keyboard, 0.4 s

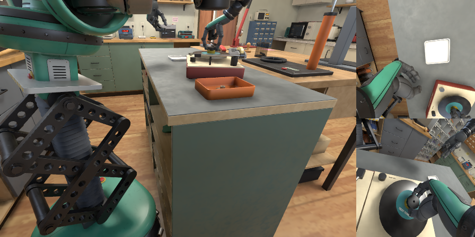R 159 88 893, 0 100 -1, -86 0 51, 35, tips 15 21 125, 24 71 126, 6 71 126, -10 40 66, -22 40 59. L -77 7 1097, 60 57 -56, 42 -82 -39, 14, tips 15 -32 125, 24 -61 125, 6 -61 125, -10 -40 66, -21 -39 60. Base. Camera 1057, 1 47 88, 100 -1 0

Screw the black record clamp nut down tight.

R> s1 k1 e40 x19 thumb 3 23 -7 index -1 -13 -4 middle 0 -11 -4 ring 0 0 -5 little 1 0 -3
